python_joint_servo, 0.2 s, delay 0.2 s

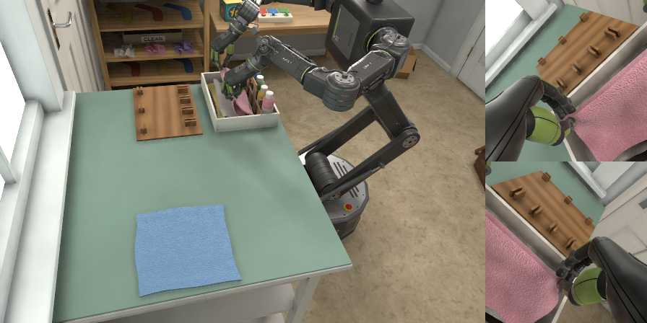R joints 81 38 -80 106 54 -77 59, 529 -102 916, -2 0 -100, 98 18 -2, 0, tips 16 42 123, 24 58 126, 5 54 125, -10 43 56, -22 42 51. L joints 89 39 -90 107 57 -72 65, 527 106 916, -2 0 -100, -99 16 2, 2, tips 17 -42 122, 24 -59 125, 6 -58 125, -10 -43 56, -22 -42 51. Torso joints 363. Base. Camera 803 1179 1682, -21 -68 -70, -97 23 7
right.servo_j([1.413, 0.658, -1.390, 1.853, 0.943, -1.339, 1.025])
right.gripper.move(0.000)
right.move_thumb(0.016, 0.042, 0.123)
right.move_index(0.024, 0.058, 0.126)
right.move_middle(0.005, 0.054, 0.125)
right.move_ring(-0.010, 0.043, 0.056)
right.move_little(-0.022, 0.042, 0.051)
left.servo_j([1.556, 0.675, -1.574, 1.868, 0.994, -1.258, 1.126])
left.gripper.move(0.002)
left.move_thumb(0.017, -0.042, 0.122)
left.move_index(0.024, -0.059, 0.125)
left.move_middle(0.006, -0.058, 0.125)
left.move_ring(-0.010, -0.043, 0.056)
left.move_little(-0.022, -0.042, 0.051)
torso.move(0.363)
base.move(0.000, 0.000, 0.000)

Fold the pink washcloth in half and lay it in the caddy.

right.servo_j([1.413, 0.644, -1.388, 1.813, 0.953, -1.330, 1.002])
right.move_thumb(0.018, 0.065, 0.112)
right.move_index(0.021, 0.043, 0.120)
right.move_middle(0.005, 0.043, 0.119)
right.move_little(-0.021, 0.041, 0.051)
left.servo_j([1.556, 0.665, -1.569, 1.834, 1.012, -1.250, 1.100])
left.gripper.move(0.000)
left.move_thumb(0.018, -0.063, 0.112)
left.move_index(0.022, -0.046, 0.120)
left.move_middle(0.005, -0.046, 0.119)
left.move_ring(-0.011, -0.043, 0.056)
